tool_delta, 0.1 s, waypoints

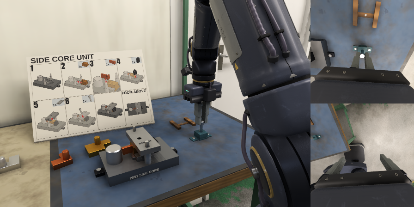R 510 53 665, 0 100 0, 97 0 24, 110. L 140 298 642, 0 100 0, 91 0 42, 15. Base. Camera 363, -1 35 94, 100 3 0

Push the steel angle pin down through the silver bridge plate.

R500500500 L500500480500500499485 B500500500
